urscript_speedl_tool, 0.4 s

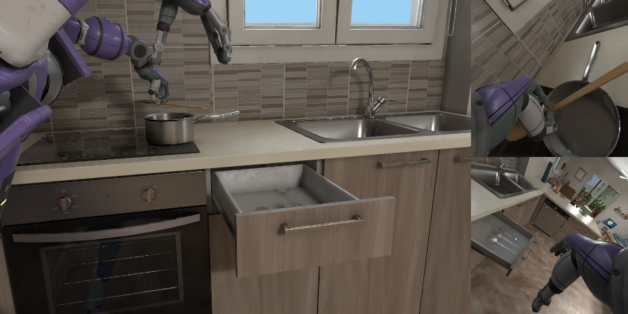R -80 -4 685, 0 100 0, 97 0 24, 96, tips 15 -12 123, 21 106 124, 4 106 125, -13 107 122. L -271 157 1353, -2 100 1, -38 0 -93, 4, tips 18 -34 106, 18 -61 108, 6 -45 63, -10 -43 56. Camera 456, 0 25 97, 100 2 0

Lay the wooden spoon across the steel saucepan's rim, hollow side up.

speedl(in_tool([0.000, 0.000, 0.000, 0.00, 0.00, 0.00]), a=5) # right
rq_move(0) # right
set_thumb([0.000, 0.000, 0.000]) # right
set_index([0.000, 0.000, 0.000]) # right
set_middle([0.000, 0.000, 0.000]) # right
set_ring([0.000, 0.000, 0.000]) # right
speedl(in_tool([0.004, -0.002, 0.066, -0.01, 0.06, 0.00]), a=5) # left
rq_move(255) # left
set_thumb([0.000, 0.000, 0.000]) # left
set_index([0.000, 0.000, 0.000]) # left
set_middle([0.000, 0.000, 0.000]) # left
set_ring([0.000, 0.000, 0.000]) # left
